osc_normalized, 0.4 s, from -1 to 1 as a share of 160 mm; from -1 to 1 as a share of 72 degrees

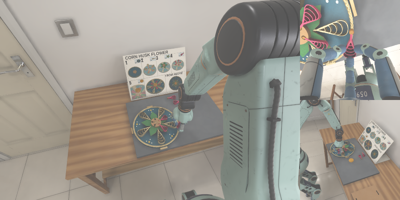R 373 -73 98, -1 -1 -100, -79 -61 1, 20, tips 0 -18 146, 15 9 146, -16 10 146. Base. Camera 47 188 755, 62 -19 -76, -29 -96 0

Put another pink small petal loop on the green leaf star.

[0.114, 0.620, -0.013, -0.004, -0.001, -0.117, 0.93, 0.000, 0.000, 0.000, 0.000, 0.000, 0.000, 0.000, 0.000, 0.000, 0.000, 0.000, 0.000]
